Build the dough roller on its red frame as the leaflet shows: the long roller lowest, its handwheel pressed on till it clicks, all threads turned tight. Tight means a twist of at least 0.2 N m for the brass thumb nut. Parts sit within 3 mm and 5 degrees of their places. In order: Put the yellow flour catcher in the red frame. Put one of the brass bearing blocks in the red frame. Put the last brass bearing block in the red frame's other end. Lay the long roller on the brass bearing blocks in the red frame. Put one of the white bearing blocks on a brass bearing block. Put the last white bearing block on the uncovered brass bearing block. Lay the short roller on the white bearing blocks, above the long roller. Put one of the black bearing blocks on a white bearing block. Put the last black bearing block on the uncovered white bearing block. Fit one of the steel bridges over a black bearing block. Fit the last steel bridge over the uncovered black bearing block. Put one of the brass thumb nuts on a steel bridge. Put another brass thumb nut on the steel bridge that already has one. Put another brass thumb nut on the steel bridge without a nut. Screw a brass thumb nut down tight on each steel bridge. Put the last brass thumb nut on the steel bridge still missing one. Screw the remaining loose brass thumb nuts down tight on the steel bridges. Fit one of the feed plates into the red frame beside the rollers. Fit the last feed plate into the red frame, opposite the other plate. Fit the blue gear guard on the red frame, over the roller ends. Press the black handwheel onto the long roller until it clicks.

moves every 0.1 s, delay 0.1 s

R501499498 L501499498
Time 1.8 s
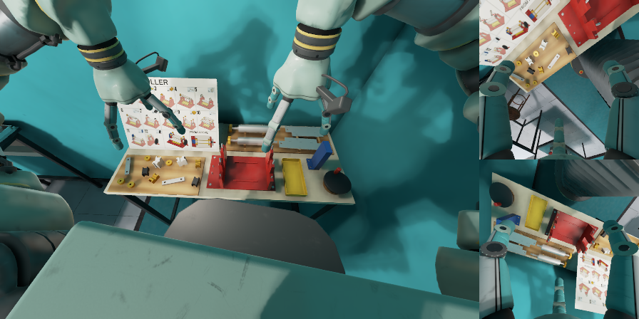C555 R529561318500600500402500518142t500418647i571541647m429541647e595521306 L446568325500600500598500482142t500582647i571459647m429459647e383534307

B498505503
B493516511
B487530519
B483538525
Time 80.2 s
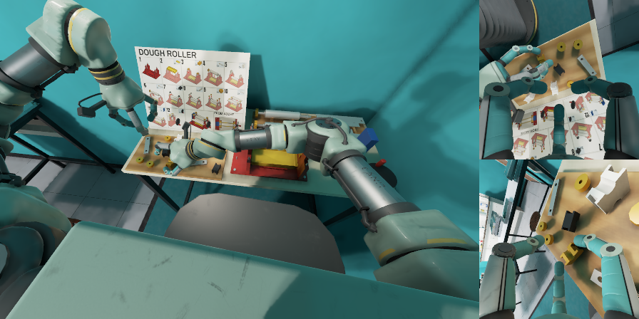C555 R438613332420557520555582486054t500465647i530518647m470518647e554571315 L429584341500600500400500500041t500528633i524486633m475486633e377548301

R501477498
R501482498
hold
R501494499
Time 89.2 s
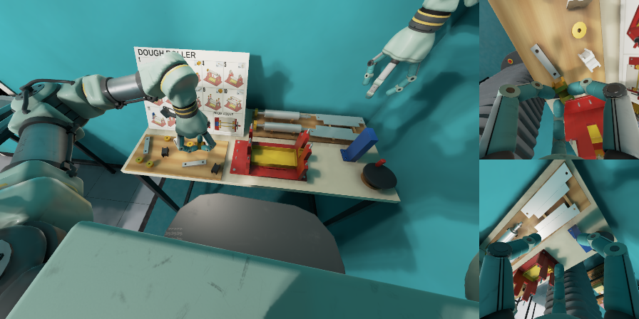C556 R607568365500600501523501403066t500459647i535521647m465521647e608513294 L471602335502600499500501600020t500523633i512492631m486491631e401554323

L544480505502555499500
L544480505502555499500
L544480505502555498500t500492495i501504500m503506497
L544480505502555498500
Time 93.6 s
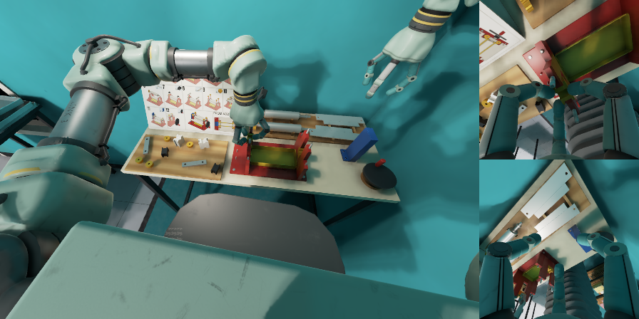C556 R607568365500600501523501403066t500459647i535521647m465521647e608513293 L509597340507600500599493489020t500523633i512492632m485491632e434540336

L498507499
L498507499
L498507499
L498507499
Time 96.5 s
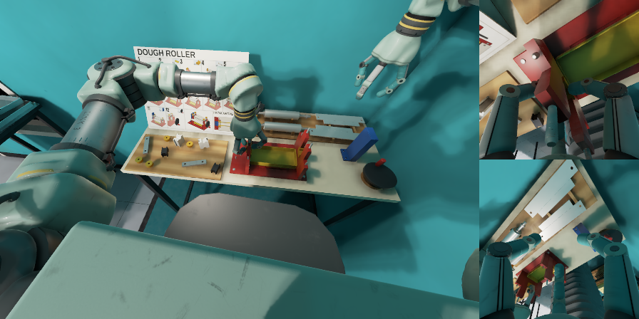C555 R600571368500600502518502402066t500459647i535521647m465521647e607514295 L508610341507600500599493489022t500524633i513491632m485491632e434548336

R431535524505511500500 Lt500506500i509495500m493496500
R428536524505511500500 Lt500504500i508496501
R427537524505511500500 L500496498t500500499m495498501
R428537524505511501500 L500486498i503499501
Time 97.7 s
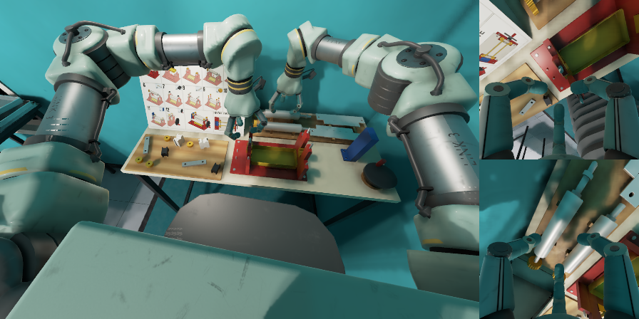C556 R546603388502599513489513401066t500459647i535521647m465521647e574535315 L504589342507600500597493478040t500528633i524486633m476486633e432534335

R499503499501500500500 L439505520501551503500
L435510522502554503500
L434512522502555503500
R501499498 L438513520502553503500
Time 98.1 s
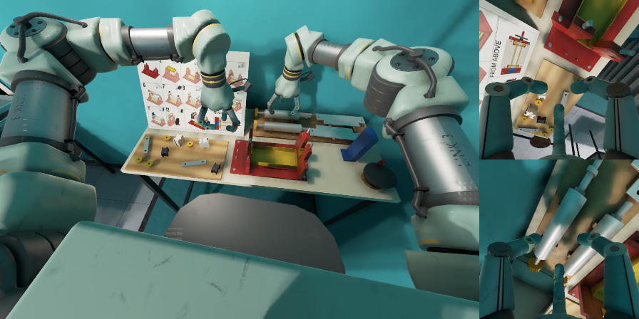C556 R546605389502599514489514402066t500459647i535521647m465521647e573536316 L486591348504600499573497432040t500528633i524486633m476486633e418530330

L444515517502549503500
L459522512501535503500
L475528507501521502500
L489527503
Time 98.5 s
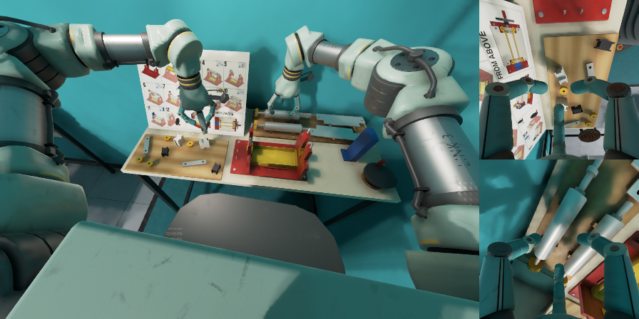C556 R546605389502599514489514402066t500459647i535521647m465521647e573536316 L469596354501600500532499405040t500528633i524486633m476486633e406530324

L497520501
L499511500
hold
hold
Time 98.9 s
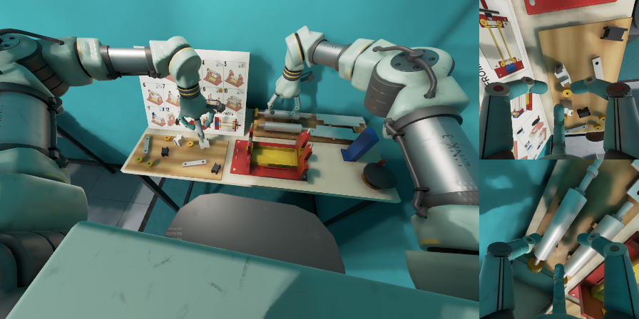C556 R546605389502599514489514402066t500459647i535521647m465521647e573536316 L467603355500600500528500404040t500528633i524486633m476486633e404534324

L501499498
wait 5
R501498497 L502498499
hold
hold
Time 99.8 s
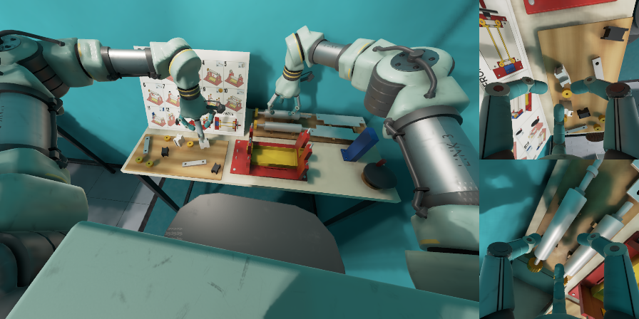C556 R546605389502599514489514402066t500459647i535521647m465521647e573536316 L467603355500600500528500404040t500528633i524486633m476486633e404534324

L502498498
hold
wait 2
R503508499
R505518500500501501500
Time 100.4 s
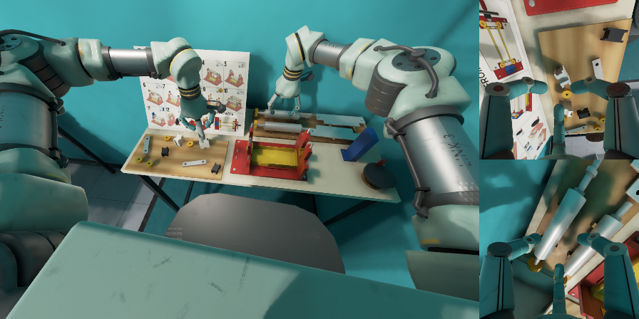C556 R546604389502599514489514402066t500459647i535521647m465521647e574536316 L468603355500600500528500404040t500528633i524486633m476486633e405534324

R506528501
R505530502
R503526501
R501519500
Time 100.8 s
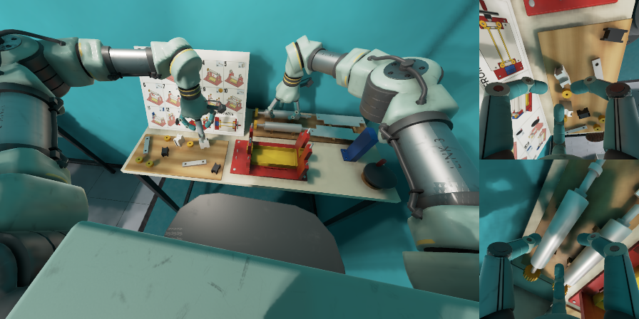C556 R547611389501599514488514402066t500459647i535521647m465521647e573541316 L468603355500600500528500404040t500528633i524486633m476486633e405534324

R501510499
hold
R501501498
Rt500505500i496497500m504497500
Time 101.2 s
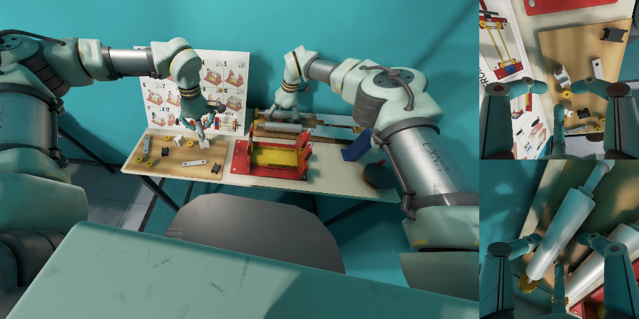C556 R548617390501599514488514402066t500459647i535521647m465521647e572544317 L468603354500600500528500404040t500528633i524486633m476486633e405534324

Ri495497500m505497500
Rt500501500i495497500
Ri495497500m505497500
Ri495497500m505497500
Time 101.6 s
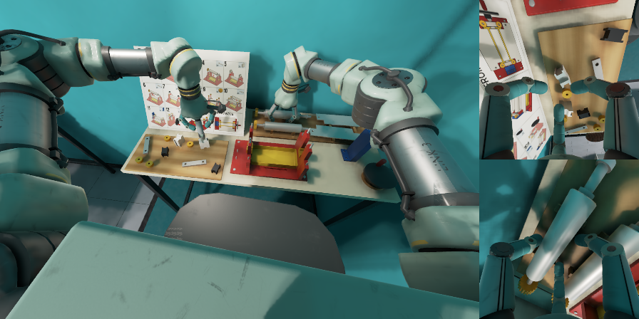C556 R548617390501599514488514402058t500462647i531518647m469518647e572545317 L467603355500600500528500404040t500528633i524486633m476486633e405534324

Ri495497500m505497500
Ri495497500m505497500
Ri495497500m505497500
Ri495497500m505497500
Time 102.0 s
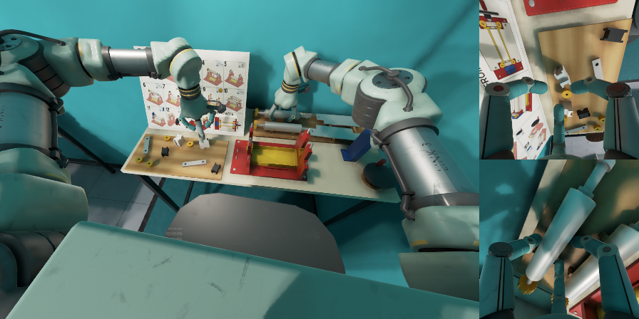C556 R548617390501599514488514402050t500460647i525515647m474515647e572545317 L468603355500600500528500404040t500528633i524486633m476486633e404534324

Ri495497500m505497500
Ri495497500m505497500
Ri495497500m505497500
Ri494497499m505497499
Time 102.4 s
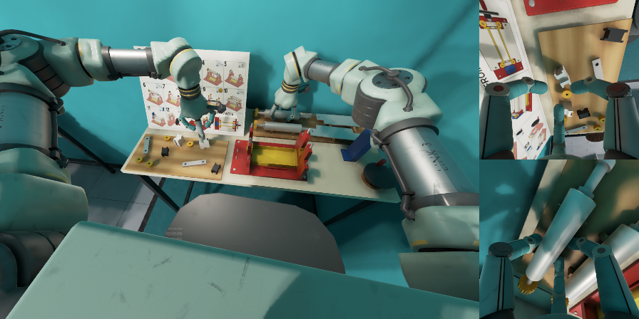C556 R548617390501599514488514402041t500460647i519511647m480512647e572545317 L468603355500600500528500404040t500528633i524486633m476486633e405534324

Ri494497499m505497499
Ri495496499m505497499
Ri495496500m504497500
Ri495496500m504497500
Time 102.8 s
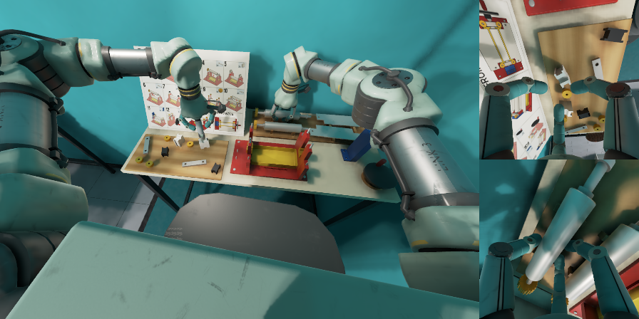C556 R548617390501599514488514402034t500460647i514509647m485509647e572545317 L468603355500600500528500404040t500528633i524486633m476486633e404534324

Ri495496499m504496499
Ri494495499m505496500
Ri494495498m505496499
Ri494495498m505496499
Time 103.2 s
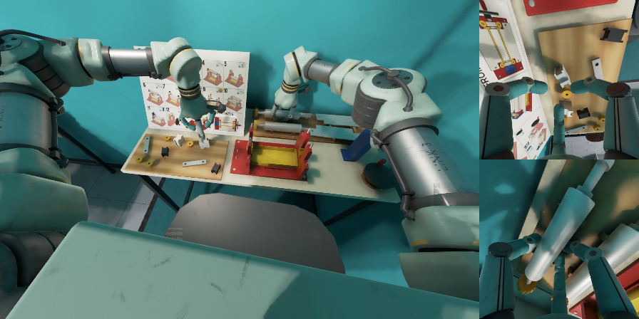C556 R548617390501599514488514402029t500459647i510508648m489508647e572545317 L467603355500600500528500404040t500528633i524486633m476486633e405534324

Rm506495499
Ri495495499m506495499
Rt500506498i493493495m506494495
Rt500515496i484488488m516489488
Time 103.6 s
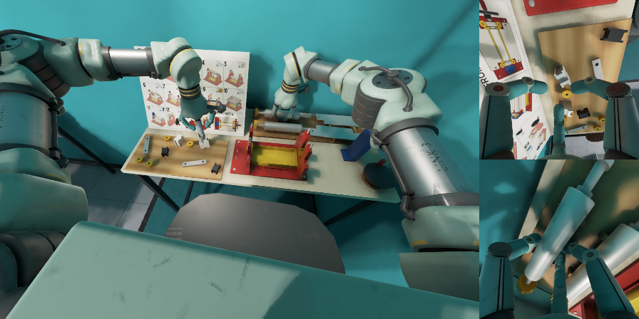C556 R548617390501599514488514402025t500459647i507507648m492507649e572545317 L467603355500600500528500404040t500528633i524486633m476486633e405534324

Rt500523493i476483479m524484480
Rt500525492i475483478m525483479
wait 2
R501485498
R500474496
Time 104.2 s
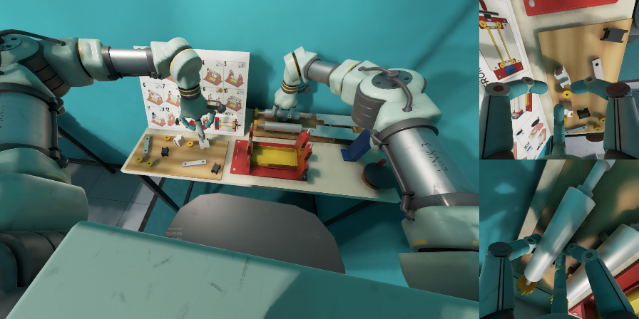C556 R548617390501599513488514402021t500461646i505506646m494506646e572545317 L467603354500600500528500404040t500528633i524486633m476486633e404534324

R498461487
R494454474
R490446459
R487441448
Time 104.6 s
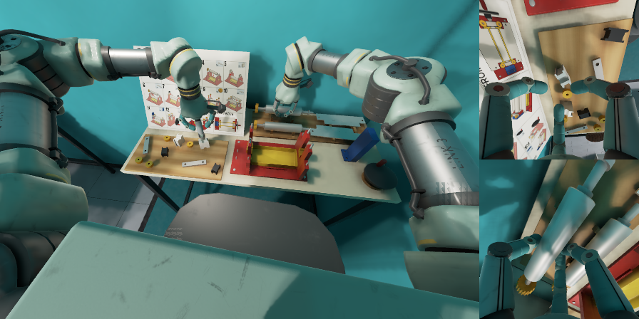C556 R547609387501599514488514402021t500461646i505506646m494506646e576538315 L467603354500600500528500404040t500528633i524486633m476486633e404534324

R485440440
R484443435
R482450430
R481459425
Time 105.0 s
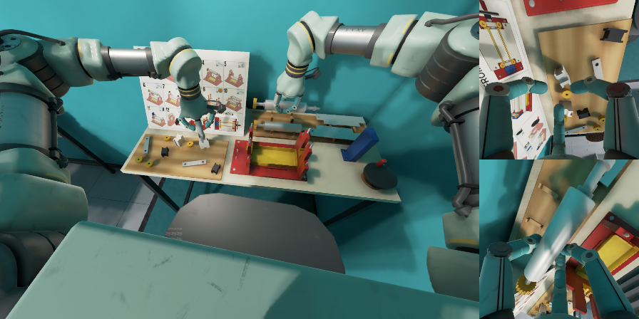C556 R542592371501599514488514402021t500461646i505506646m494506646e587523309 L467603354500600500528500404040t500528633i524486633m476486633e404534324

R480470422
R480482421
R482498430
R485514443
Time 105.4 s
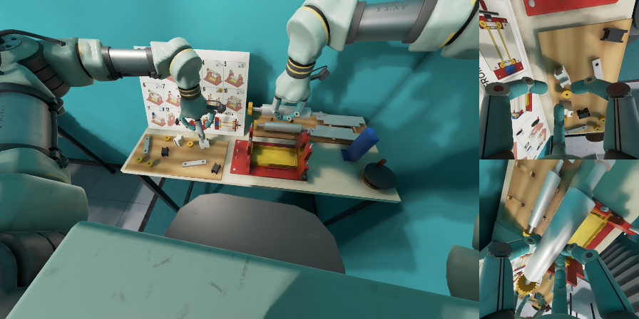C556 R536582349501599514488514402021t500461646i505506646m494506646e594512302 L467603355500600500528500404040t500528633i524486633m476486633e404534324

R490529462
R494539478e499521510
R498542490
R500539495
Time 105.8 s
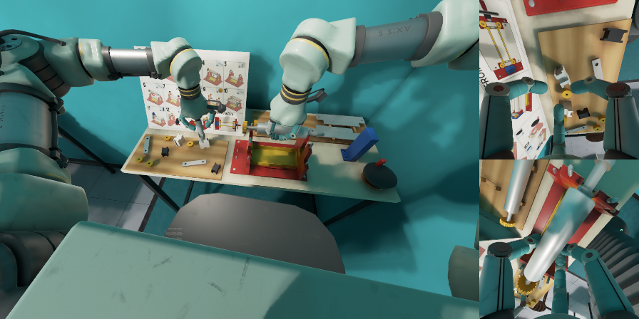C555 R532589334501599514488514402021t500461646i505506646m494506646e596515303 L467603355500600500528500404040t500528633i524486633m476486633e405534324

R500529497
R500518498
R500508498
L500498499
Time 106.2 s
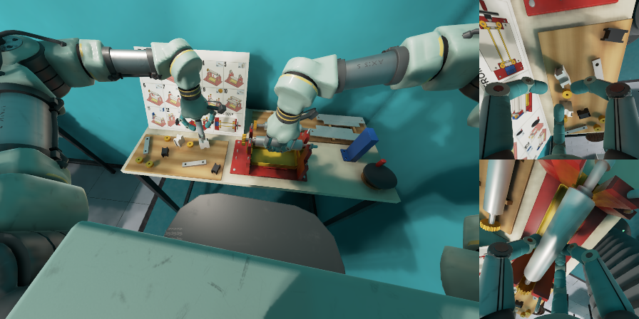C556 R532600333501599513488514402021t500461646i505506646m494506646e596521305 L467604355500600500528500404040t500528633i524486633m476486633e404534324

hold
hold
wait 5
R500497500
hold
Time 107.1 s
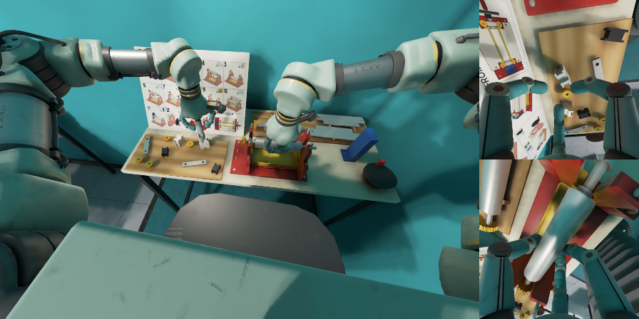C556 R532602333501599513488513402021t500461646i505506646m494506646e596522305 L467603355500600500528500404040t500528633i524486633m476486633e404534324

hold
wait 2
R501498498
R501500498
R501502499
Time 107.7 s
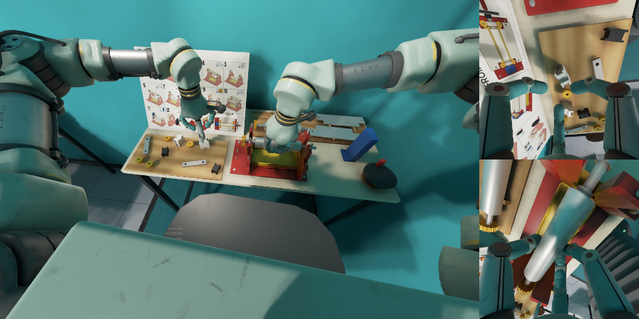C556 R532602334501599513488514402021t500461646i505506646m494506646e595522306 L467603355500600500528500404040t500528633i524486633m476486633e404534324

R501504499
R501505499501499500500
R501505499
R500505498
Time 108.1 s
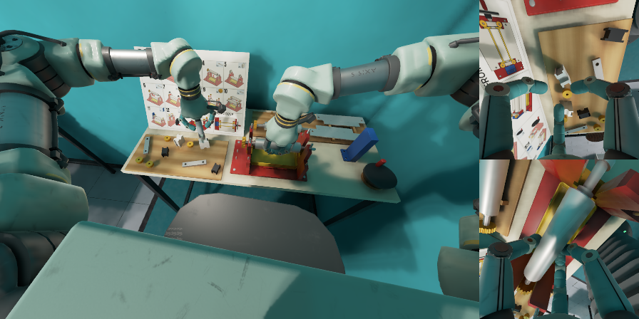C556 R532604334501599514488514402021t500461646i505506646m494506646e596524306 L467603355500600500528500404040t500528633i524486633m476486633e404534324

R500505498
R500505498
R500505499
R501504499
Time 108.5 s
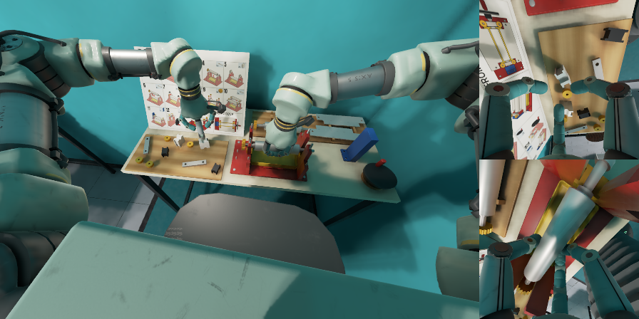C556 R532607334501599514489514402021t500461646i505506646m494506646e595525306 L467603355500600500528500404040t500528633i524486633m476486633e404534324

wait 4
R500498499
hold
hold
R500500499500500500500t500512497i487491491m513491491
Rt500501500i499500500m501500500
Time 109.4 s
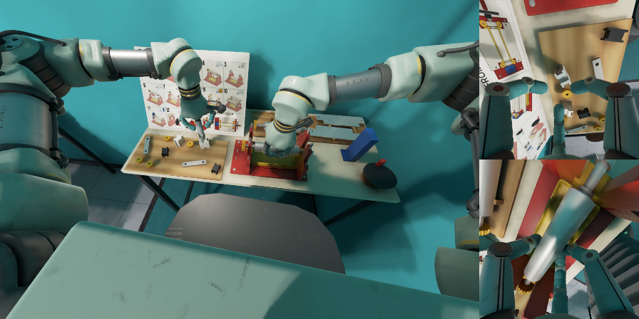C555 R532608334501599514489514402021t500461646i505506646m494506646e595527307 L467603355500600500528500404040t500528633i524486633m476486633e405534324

Rt500499500i501501500m499501500
Rt500497500i502501500m498501500
Rt500497500i503501499m497501499
Rt500492500i510504499m490504499
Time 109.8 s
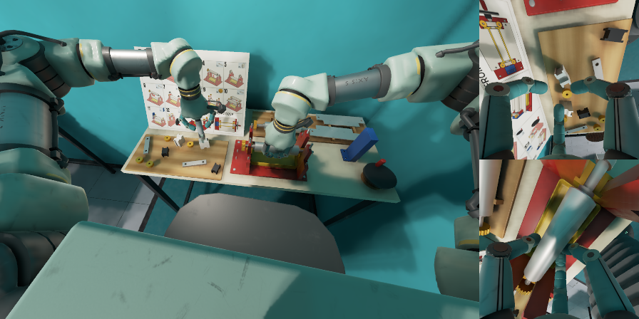C555 R532608334501599514489514402026t500459647i507508647m492508647e595527307 L467603355500600500528500404040t500528633i524486633m476486633e405534325

Rt500487500i527512499m474512499
R501497498t500491500i526512500m475512500
R501486498t500498500i518508500m483508500
R501473498t500504500
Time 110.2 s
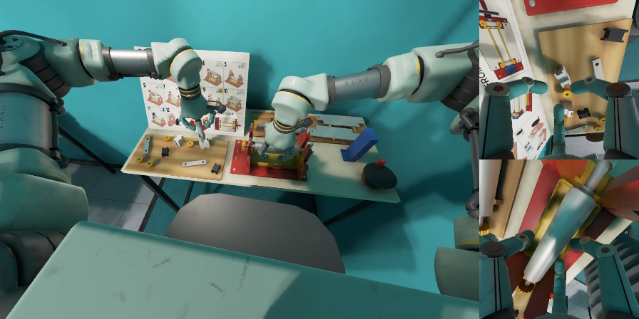C555 R532608334501599514489514402063t500447647i527517646m472517646e595527307 L467603355500600500528500404040t500528633i524486633m476486633e405534324

R503460499t500506500
R506452501t500503500m499501500
R516450505499500500500t500505500
R529451511498500500500t500505500
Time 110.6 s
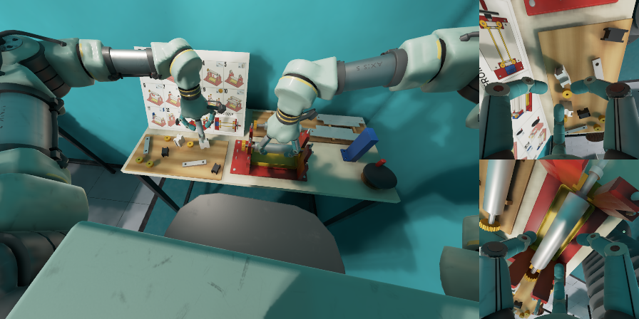C556 R533599334501599514489514402070t500452647i535520646m465520646e596521305 L467603355500600500528500404040t500528633i524486633m476486633e405534324

R546455518497500500500t500505500i501500500
R561459524496501501500t500501500i499499500m501499500
R572463529496501501500t500504499i494497499m506496499
R577465531496501501500t500502500i501501500m499500500
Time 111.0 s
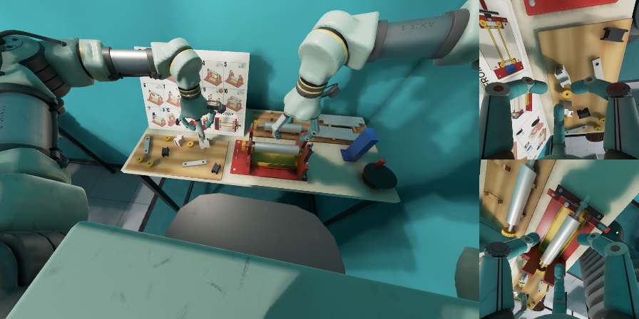C555 R544585339501599512489512401067t500457647i535520646m465521646e604513297 L467603355500600500528500404040t500528633i524486633m476486633e405534324

R579469531496500500500
R579472532496500500500
R580477532496500500500
R580481533496500500500 L500500499
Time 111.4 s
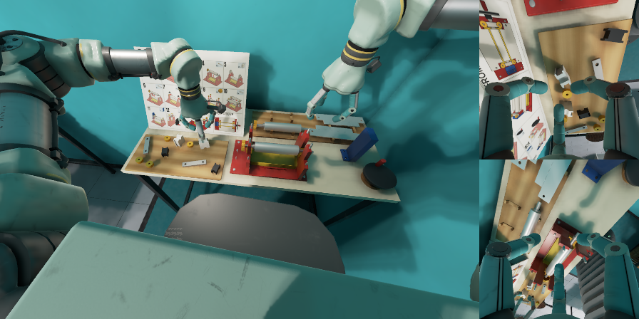C555 R568575349500600507488507401066t500459647i535520646m465520646e612510290 L467603355500600500528500404040t500528633i524486633m476486633e404534325

R579485531497500499500 L499509498500501500500
R574487529497500499500 L499519497
R562490525 L499528497
R549492520498500499500 L499530498
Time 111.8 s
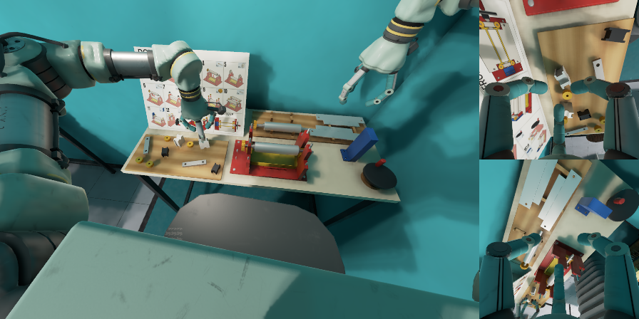C555 R592570359499600502488502401067t500459647i536521646m464520646e612511289 L467606355500600500527500404040t500528633i524486633m476486633e404535325

R534494513 L499526499
R522495508 L499519499t500495500i496502500m504502500
R512497503 L500511499t500494500m504503500
L500504498i496502500m504503500
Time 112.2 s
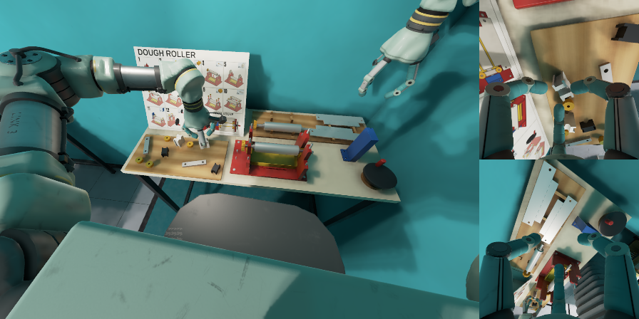C556 R606568365500600500488500401067t500459647i536521646m464520646e609512293 L467614354500600500527500404038t500526633i523487633m477486633e404540325

Lt500497500i496503500m504503500
R500499499500500500500 Lt500497500i496503500m505502500
Lt500502500i496503500m501500500
Lt500500498i498501498m502501498
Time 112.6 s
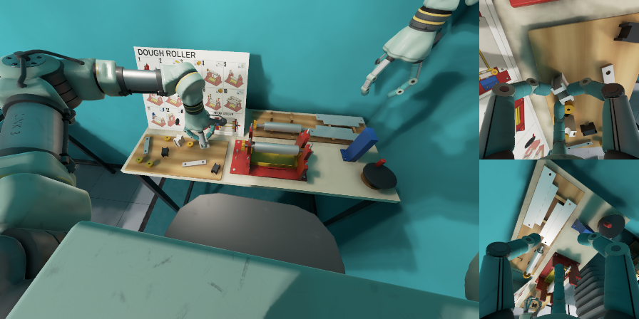C555 R607568365500600501488501401067t500459647i536521646m464520646e608513294 L467616354500600500527500404027t500521633i519489633m482489633e404541325

Lt500497497i496502497m504503497
Li496502497m505503497
Lt500495498i495503497m505504497
hold
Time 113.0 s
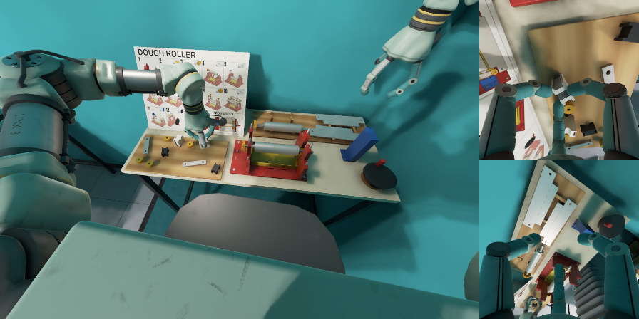C556 R607568365500600500488500401067t500459647i536521646m464520646e608513294 L467616354500600500527500404023t500522632i515490631m485490631e404541325

Lt500494497i497504498m503504498
Lt500495498i498503499m501503500
hold
hold
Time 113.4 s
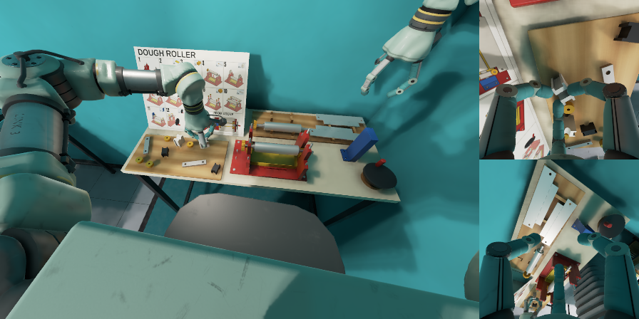C555 R607567365500600500488500401067t500459647i536521646m464520646e608513294 L467616354500600500527500404022t500522633i515490631m486491631e404541325

Lt500495497
hold
R499499498 L499500499
hold
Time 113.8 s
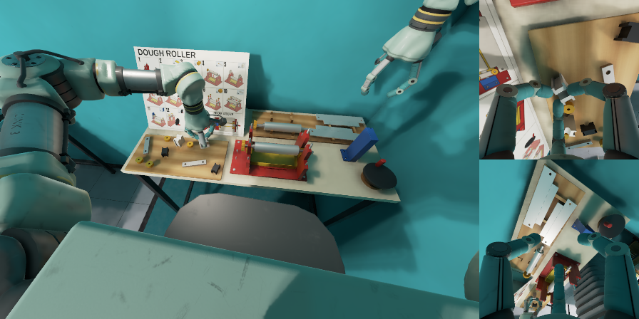C556 R607568365500600500488500401067t500459647i536521646m464520646e608513294 L467616354500600500527500404022t500522633i515490631m486490631e404541325

hold
R499499498 L499500499i498504498m500504499
Lt500494497i498505498
Li497505497m501505498
Li497506497m502505498
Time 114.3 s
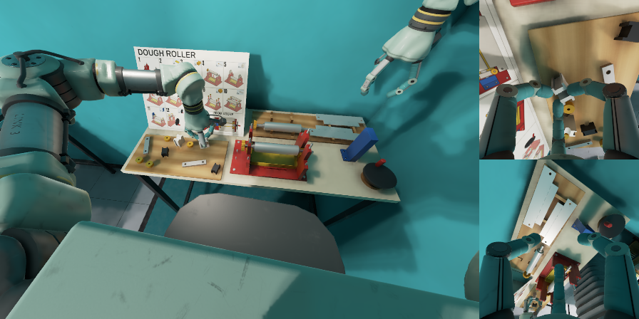C555 R607568365500600500488500401067t500459647i536521646m464520646e608513294 L467616354500600500527500404022t500522632i515490632m487490631e404541325

L500494499
L501484498
L509471497500497500500t500493496m501505498
L521460494500492500500
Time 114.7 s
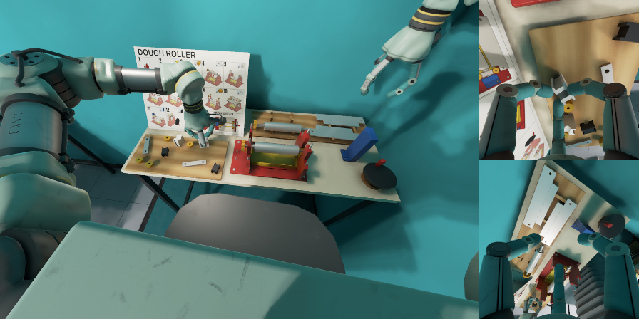C556 R607568365500600500488500401067t500459647i536521646m464520646e608513294 L467614354500600500527500404021t500522633i515491631m487491631e404541325

R500499497 L536452491500485499500
L548446489500480499500e535478514
L556443487500476499500
L560441486499474499500
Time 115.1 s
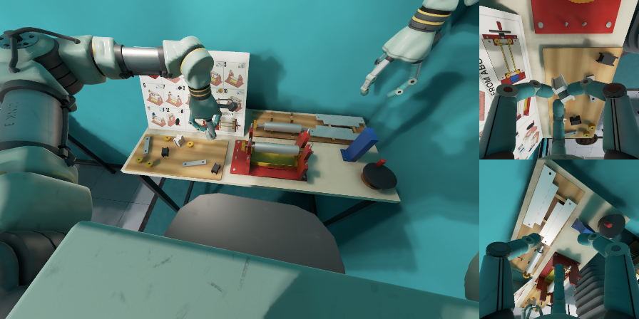C555 R607568365500600500488500401067t500459647i536521646m464520646e608513294 L478600352501600500542500409021t500522633i515491631m487491631e410534327

L561441485499474499500
L562442485499474498500
L565446484499473498500
L569454483499472498500m500505499
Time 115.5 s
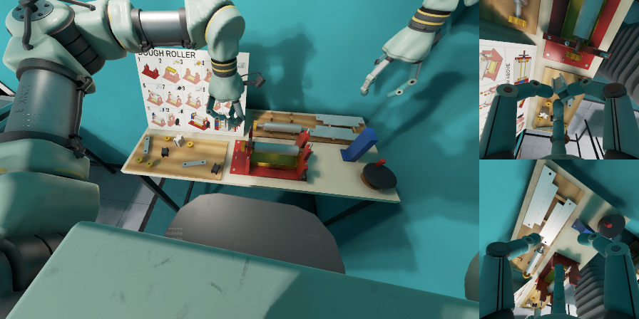C556 R607568365500600500488500401067t500459647i536521646m464520646e608513294 L497582348502600499565498424021t500522633i515491631m487491631e425525331

L574468482499471498500
L578484481499471498500
L580500481499472498500
L580512481499473498500e577518501
